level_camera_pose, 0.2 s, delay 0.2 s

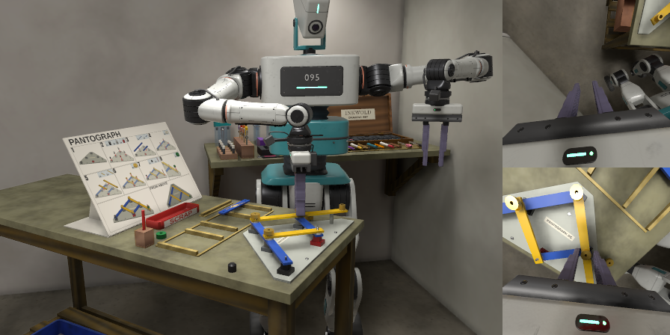R 127 375 1157, 1 100 -1, 3 1 100, 34. L 522 267 1242, 0 100 0, -94 0 33, 31. Base. Camera 435, 0 22 98, 100 2 0
R532594539501600499503501600034 L631567561500600500406500533031 B500500500

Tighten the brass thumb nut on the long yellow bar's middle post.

R532594539500600499429501571034
